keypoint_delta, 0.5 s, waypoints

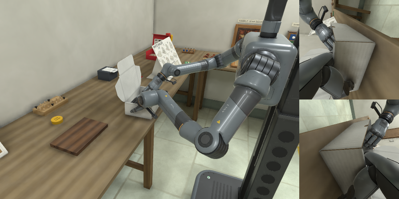R -6 589 1160, -59 77 23, -35 1 -94, 68, tips 17 3 124, 27 87 125, 6 90 124, -16 90 121. L -82 576 945, -67 71 24, -32 1 -95, 3, tips 16 -40 121, 25 -59 123, 6 -59 124, -14 -61 121. Base. Camera 1395, 1 47 88, 100 -2 0

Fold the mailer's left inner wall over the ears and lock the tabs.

R499510498505499508501503500t500501500i501509499m500500500r500500500 L493487482516499544517495533t505469484i499514494m500512494r500506498 B500500499
